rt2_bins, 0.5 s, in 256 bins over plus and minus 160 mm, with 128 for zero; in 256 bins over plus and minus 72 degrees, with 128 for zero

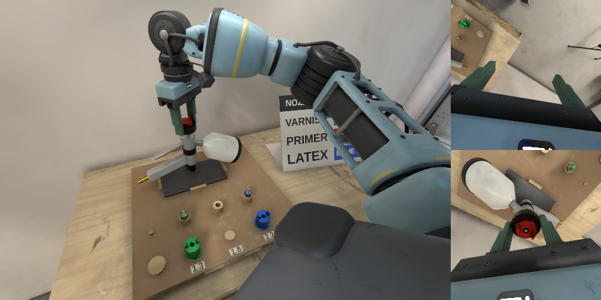R 569 -293 214, 0 -1 -100, -36 93 0, 51. L 390 186 419, 0 0 -100, 0 100 0, 110. Base. Head -46 38. Camera 196 -62 458, 56 -57 -61, -71 -70 0

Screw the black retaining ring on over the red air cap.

0 128 128 121 128 128 98 161 128 128 128 128 128 128 0 128 128 128 128 128
